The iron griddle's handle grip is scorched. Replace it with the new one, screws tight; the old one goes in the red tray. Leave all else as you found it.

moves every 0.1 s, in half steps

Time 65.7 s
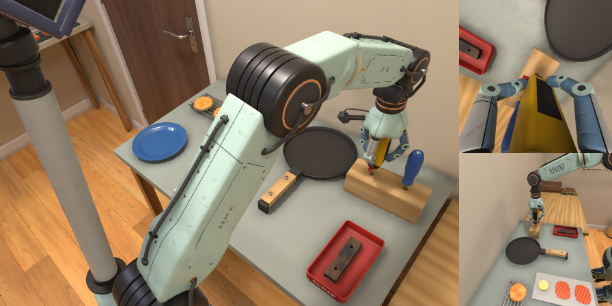C545 R575657393499600500566501575038t500478645i526514646m474513646e511567342

R500436498502500500500t500522489i466483480m533485481
R498416498t500520490i468484482m532486483
R485412496500502502500t500523488i464483478m535484479
R467422497500504502500t500526485i461481474m538483475
R439454496500506502500t500527484i460480472m540482473
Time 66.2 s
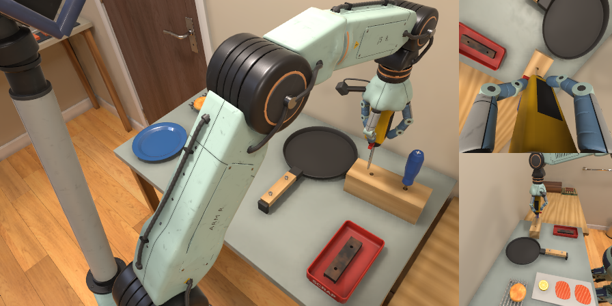C545 R570635392499600501567500574037t500478645i525514646m474513646e505561338

R412484492500510500500
R401500492500510500500
R399502492500510502500
R402504494500510502500
R402504494500510500500
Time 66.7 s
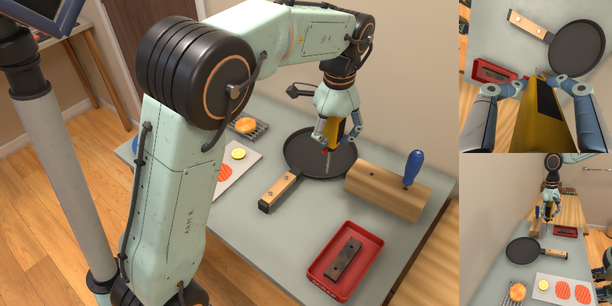C545 R543636390499600501574500567037t500478645i525514646m474513646e489549329

R401502492500510500500
R401502492500510502500
R402502494500510502500
R404504493500510502500t500526485i459481472m540483473
R416516493498510502500
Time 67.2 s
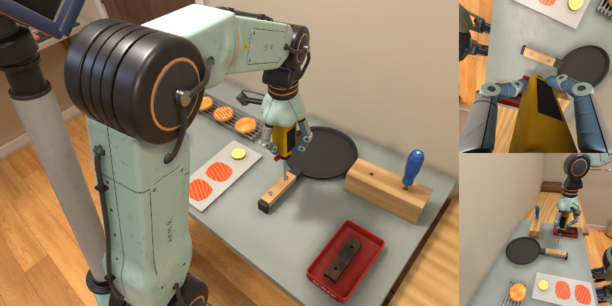C545 R516638388500600502580499560037t500478645i525514646m474513646e476544318

R436530494498508502500
R465534498
R486530500
R496518501
R500504500
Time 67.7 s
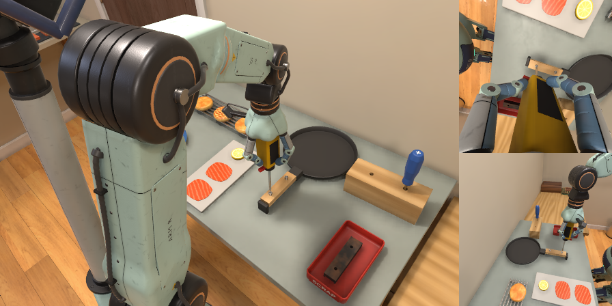C545 R509645388499600501582500557037t500478645i525514646m474513646e475543318

Rt500525486i459481471m541484473
hold
R500500500
R500508500
R500516500502500500500
R500516500
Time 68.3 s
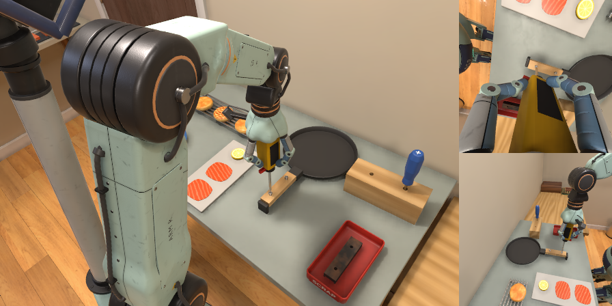C545 R509647388499600502582500558037t500478645i525514646m474513646e476544319

R500514500
R500512500t500524487i458481470
R500512500
hold
hold
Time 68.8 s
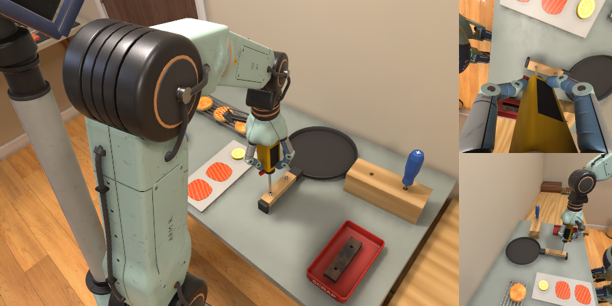C545 R509648388499600502582500558037t500478645i525514646m474513646e476544319

hold
hold
hold
Rt500524488i458482471m542484472
hold
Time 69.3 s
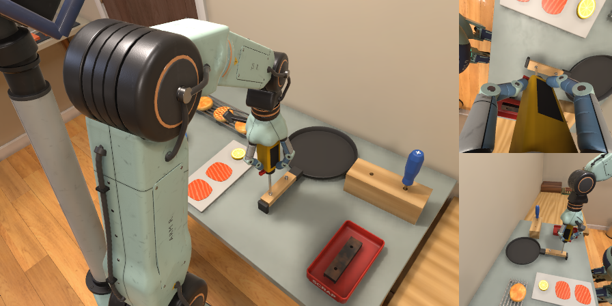C545 R509649388499600502582500558037t500478645i525514646m474513646e476544319

hold
hold
R500512500
hold
Rt500523488m542485473
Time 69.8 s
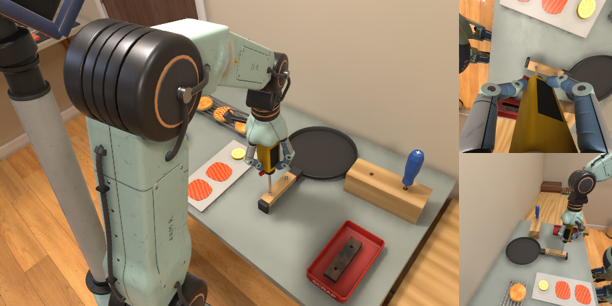C545 R509649388499600502582500558037t500478645i525514646m474513646e476544319

R500510502
hold
hold
hold
hold
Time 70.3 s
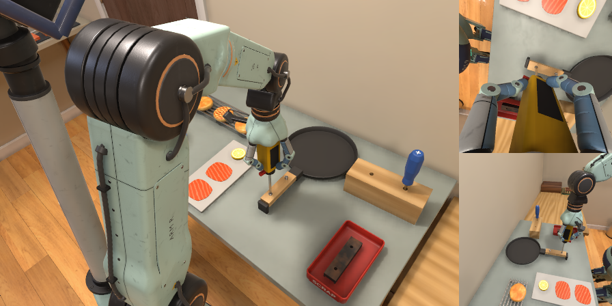C545 R509649388499600502582500558037t500478645i525514646m474513646e476544320

R500510500
hold
R500510500t500522489
hold
R500512500
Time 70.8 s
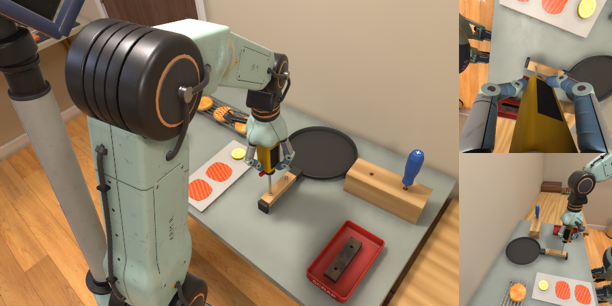C545 R509649388499600502582500558037t500478645i526513646m475514646e476544320

Ri458484472m543484471
R498510502
Ri456488472m540481472
hold
Rt501521490i454489472m539479472
hold
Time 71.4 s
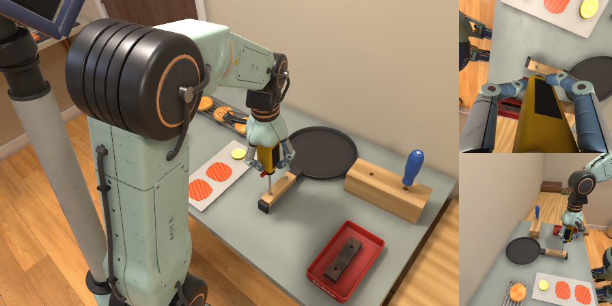C545 R509649388499600501581500559037t500478645i528511645m477517645e476544320

hold
R498510502502490502500t501521490i454490471m539478471
R498510502502476502500
R500510500502470502500t501520490i454490471m539479472
R500510500502470502500t501520490m539481474
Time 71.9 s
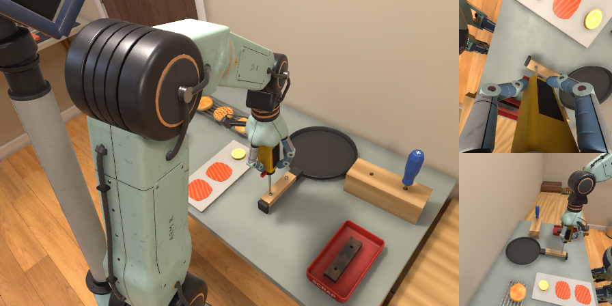C545 R509649388499600502568499573037t500479645i525515646m474513646e476544320

R500510500500482502500
Rt501520490i456485470m541484473
hold
R500510500t501519490
R500508500
R500490500t501519491i457484471m542485473
R505472503
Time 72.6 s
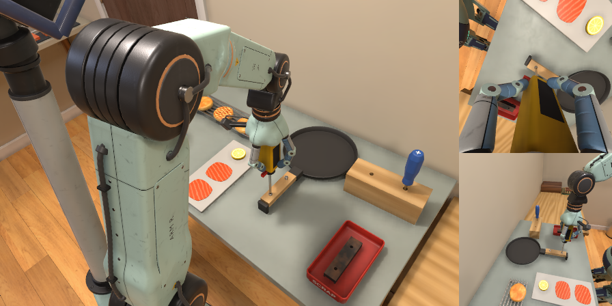C545 R509649388498600501564500577037t500479645i524516646m473513646e476544319

R520466521500498500500t501519491i457483470m543485473
R537470539
R546484549
R546498549
R534510533m543486473
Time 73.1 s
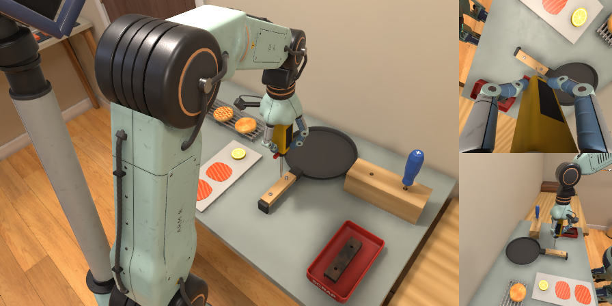C545 R519643398498600501564501577037t500479645i524516646m473513646e481547327

R517516516t501518492
R505510505
hold
R500498500t501518491i458483470m544487472
hold
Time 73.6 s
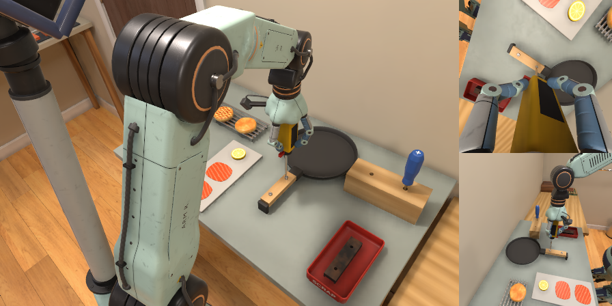C545 R521646400498600501564500577037t500479645i524516646m473513646e483548330

hold
R500506502
R501512504t501517492i458483471
R499514504500500498500
R498512500
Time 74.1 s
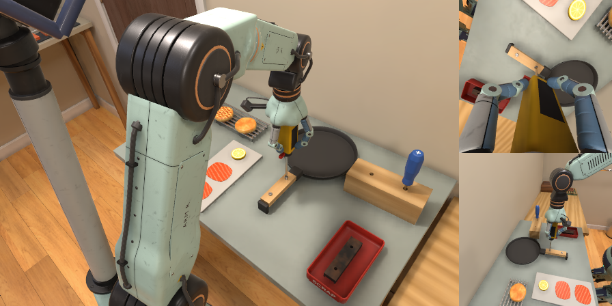C545 R521648401499600501564500577037t500479645i524516646m474514646e483549332

R498510500t501517492i457482470m544487472
R500512500
hold
Rt501516492i458483471m544488472
hold
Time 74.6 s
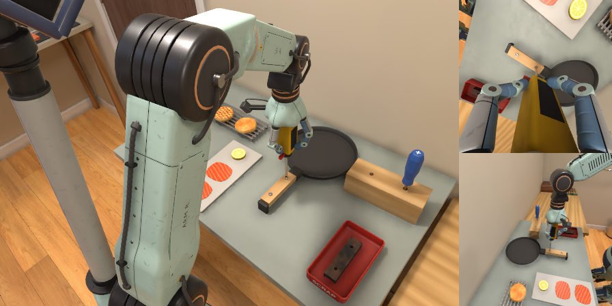C545 R521648400499600501564500577037t500479645i525516646m474514646e483549332

hold
hold
R500512500
Rt501516493m545489472
hold
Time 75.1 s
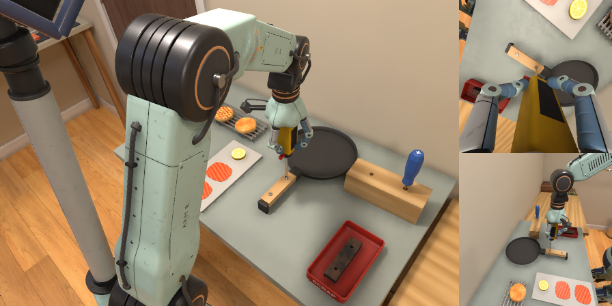C545 R521648400499600501564500577037t500479645i525516645m474514646e483549332

R500512500
hold
R500512500
hold
R500512500
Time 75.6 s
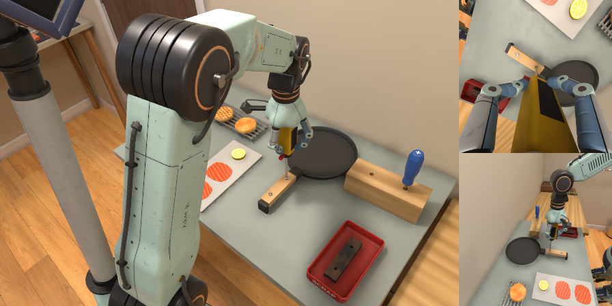C545 R521649400499600501564500577037t500479645i525516646m474514646e483549332

hold
hold
hold
R500512502
hold
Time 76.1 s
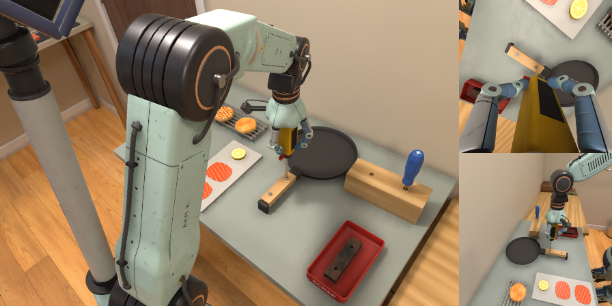C545 R521649400499600501564500577037t500479645i525516646m474514646e483549332

R500512500
hold
hold
R500512500
hold
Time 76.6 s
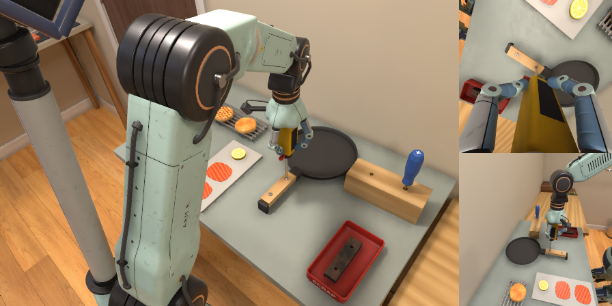C545 R521649400499600501564500577037t500479645i525516646m474514646e484549332

R500512500
hold
R498512502t501515493m543485471
Rt501515493i454489470m542481469
hold
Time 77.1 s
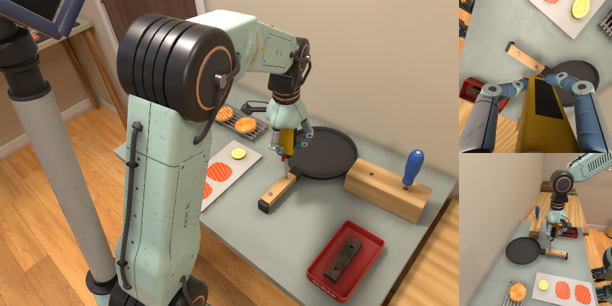C545 R522649400500600501562499578037t500479645i528511645m478519645e483549332

Rt501515493i453491470m541479470
R498512500502498502500t501515493i452491470m540479471
R498512500502486502500
R498512500502480502500t501515494i452492470
R498512500502476502500t501515494m540481473
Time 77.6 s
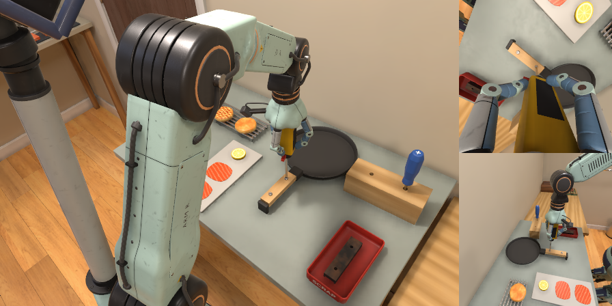C545 R521649400500600501554499584037t500479645i527513646m476517646e483549332

R500512502500474502500t501515494
R500512502500474502500t501515493i454488470
R500512500500482502500t501515493i455487470m542485472
R500512500500492502500t501515493m543485472
R500512500t501514493
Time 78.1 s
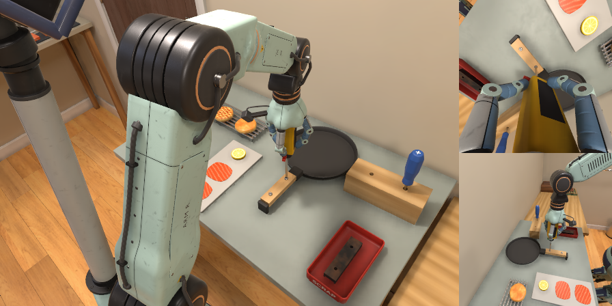C545 R522649400499600501538499593037t500480645i525516645m474514646e484549332

Rt501514494
hold
R500498500
R500474500
R520452499500502502500t501514494i456486470m544486472
R550442494500508502500t501514494
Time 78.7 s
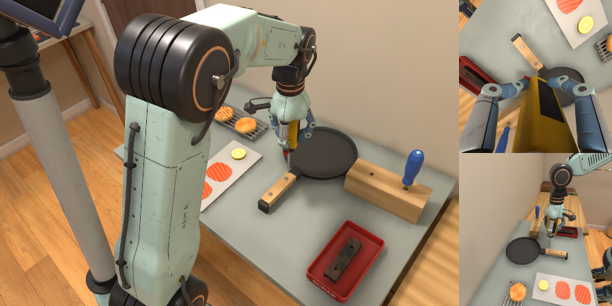C545 R525642400498600501539500592037t500480645i525516646m474514646e483548331

R575456488500512500500t501513494m544486471
R593476487500516500500t501513494
R601488486500518500500t501513494
R605490483500518500500t501513494m544487471
R603490483500518498500t501513494
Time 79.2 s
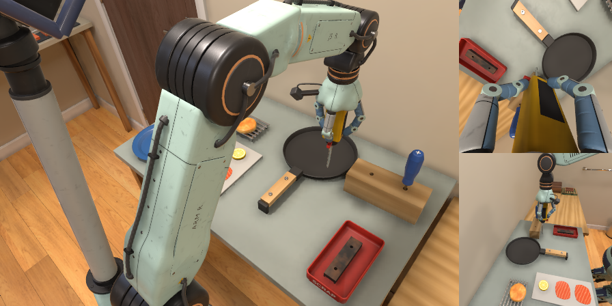C545 R551637396498600502553500585037t500480645i525516646m474515646e492552334

R603490485500516498500t501513494
R601494486500516498500t501513494
R591502487500516498500t501513494
R567512491500512498500t501513494
R534524497500506498500t501513494
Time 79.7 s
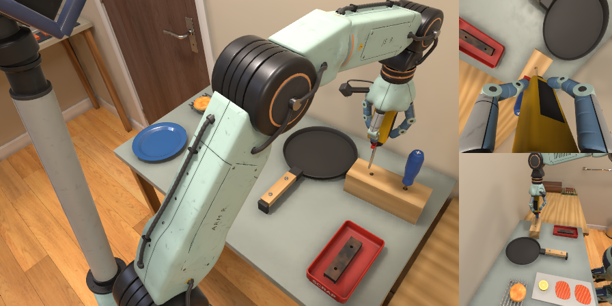C545 R574638392498600502563500577037t500480645i525516646m474515646e507562339

R512524498t501513494
Rt501513494
Rt501513494
Rt501513494
Rt501513494
R500504500t501513494i456485470
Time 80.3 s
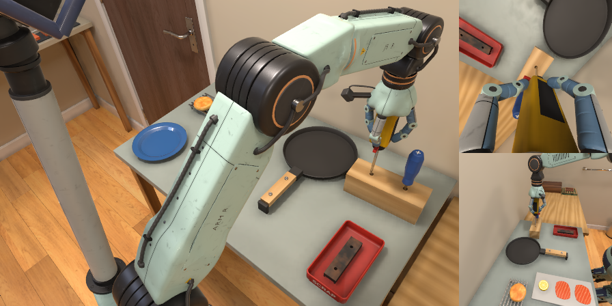C545 R575640392499600502564500577037t500480645i525516646m474515646e508563339

R500512498500500498500t501513494
R500520498t501513494
R500528500t501513494
R500542500t501513494
R500556500t501513494
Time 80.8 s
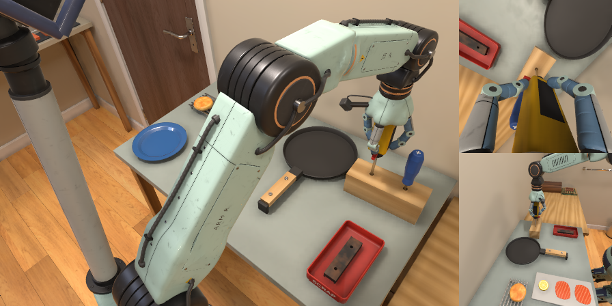C545 R575648392499600501564499577037t500480645i525516646m474515646e509564340

R500552500t501513494
R498538500t501513494
R498522498t501513495
Rt501513495
Rt501513495
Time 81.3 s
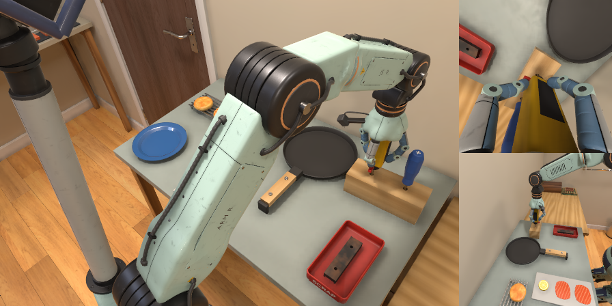C545 R575657392500600501564499577037t500480645i525516646m474515646e510566341

Rt501513494
Rt501512495i457484471m543485472
R498500500t501506498i478490491m522491491
Rt500499500i500500501m500500501
R500500500t500498500i502501500m498501500
R500500500t500497500i503503500m497503500
Rt500484499i509506499m491507499
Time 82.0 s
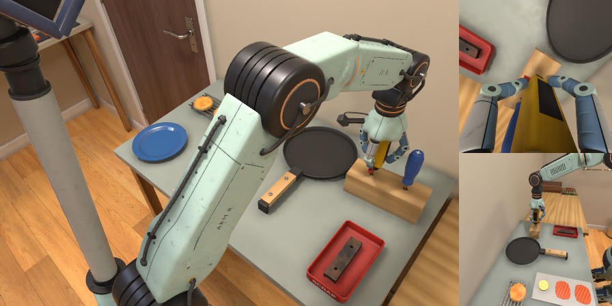C545 R575658392500600501564499577043t500477646i528517646m471515647e510566341

Rt500481500i515508499m487509499
Ri510504500m492506500
Ri502500500m499501500
Ri498498501
hold
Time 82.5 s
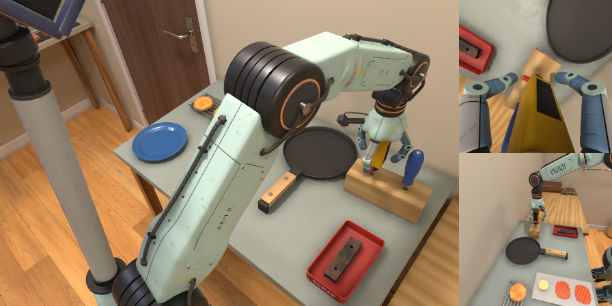C545 R575658392500600501564499577070t500458646i537522646m462522646e510566341

R500498500
R500496500
R500488500
R500478500
R500456500
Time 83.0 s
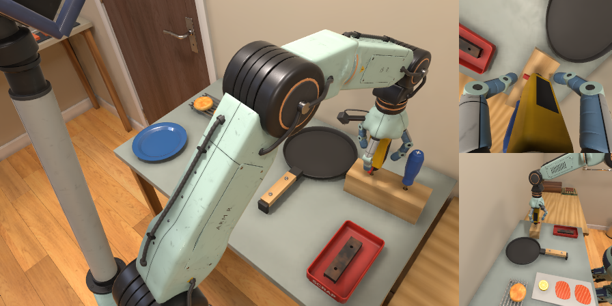C545 R575656392500600502564499577069t500458646i537521647m463522646e510565341

R500432500
R500414500
R500404500
R488408490
R468420475t500498500i501501500m499500500
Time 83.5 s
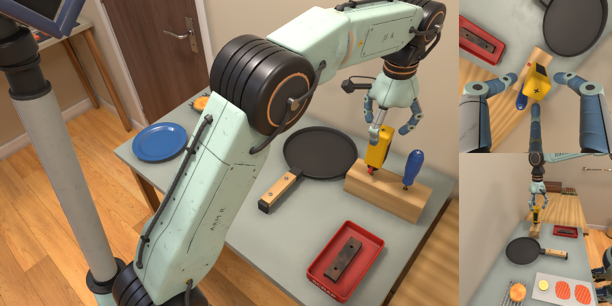C545 R574632391500600502564499577069t500458646i537521647m463522646e505561338

R449438460498500500500t500490500i509505500m491505500
R437456451
R444472456498500500500m493504500
R461482470
R479490483498500500500
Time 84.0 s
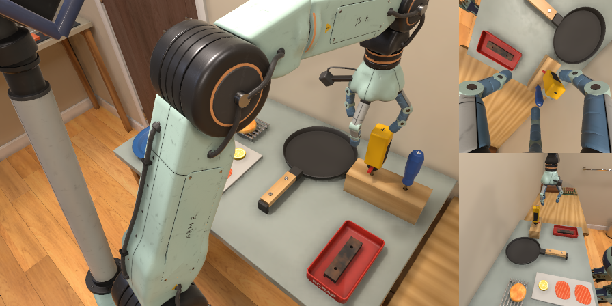C545 R560621381501600501564499577088t500448646i545526647m455526646e492550327

hold
hold
hold
hold
R498500500
